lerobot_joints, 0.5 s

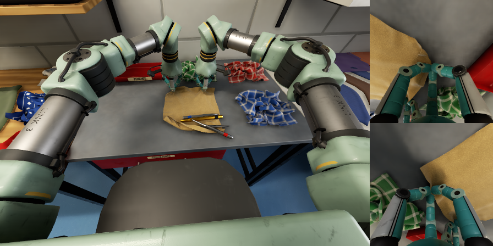R joints 95 21 -92 68 -124 105 78, 633 -137 800, 10 0 -99, -44 90 -5, 0, tips 0 -7 142, 7 4 143, -6 1 142. L joints 94 1 -91 50 -124 106 72, 641 5 799, 10 0 -99, 55 83 5, 0, tips 0 8 143, 5 -5 143, -6 0 142. Torso joints 178. Base. Head -5 51. Camera 102 -7 1207, 62 -5 -78, -8 -100 0
{"right_j1.pos": 94.6, "right_j2.pos": 20.8, "right_j3.pos": -92.1, "right_j4.pos": 67.9, "right_j5.pos": -124.0, "right_j6.pos": 105.4, "right_j7.pos": 77.7, "right_grip.pos": 0, "right_thumb_x.pos": 0.0, "right_thumb_y.pos": -7.4, "right_thumb_z.pos": 142.3, "right_index_x.pos": 7.2, "right_index_y.pos": 3.6, "right_index_z.pos": 143.0, "right_middle_x.pos": -6.2, "right_middle_y.pos": 0.9, "right_middle_z.pos": 142.2, "left_j1.pos": 93.9, "left_j2.pos": 1.2, "left_j3.pos": -91.2, "left_j4.pos": 49.6, "left_j5.pos": -124.3, "left_j6.pos": 105.8, "left_j7.pos": 71.5, "left_grip.pos": 0, "left_thumb_x.pos": 0.0, "left_thumb_y.pos": 7.6, "left_thumb_z.pos": 143.2, "left_index_x.pos": 5.1, "left_index_y.pos": -4.6, "left_index_z.pos": 142.9, "left_middle_x.pos": -6.3, "left_middle_y.pos": -0.2, "left_middle_z.pos": 142.1, "t1.pos": 178.1, "forward.pos": 0.0, "left.pos": 0.0, "turn_left.pos": 0.0, "pan.pos": -4.7, "tilt.pos": 51.4}

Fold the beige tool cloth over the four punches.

{"right_j1.pos": 94.5, "right_j2.pos": 20.4, "right_j3.pos": -92.2, "right_j4.pos": 66.7, "right_j5.pos": -123.9, "right_j6.pos": 105.3, "right_j7.pos": 77.1, "right_grip.pos": 14, "right_thumb_x.pos": 0.0, "right_thumb_y.pos": 10.5, "right_thumb_z.pos": 130.4, "right_index_x.pos": -19.6, "right_index_y.pos": -11.5, "right_index_z.pos": 120.0, "right_middle_x.pos": 19.0, "right_middle_y.pos": -11.0, "right_middle_z.pos": 121.4, "left_j1.pos": 93.8, "left_j2.pos": 0.8, "left_j3.pos": -91.3, "left_j4.pos": 48.4, "left_j5.pos": -124.2, "left_j6.pos": 105.7, "left_j7.pos": 70.9, "left_grip.pos": 16, "left_thumb_x.pos": 0.0, "left_thumb_y.pos": -11.4, "left_thumb_z.pos": 130.3, "left_index_x.pos": -19.7, "left_index_y.pos": 11.5, "left_index_z.pos": 120.3, "left_middle_x.pos": 19.8, "left_middle_y.pos": 11.6, "left_middle_z.pos": 120.9, "t1.pos": 178.1, "forward.pos": -0.1, "left.pos": 0.1, "turn_left.pos": 0.0, "pan.pos": -4.7, "tilt.pos": 51.4}
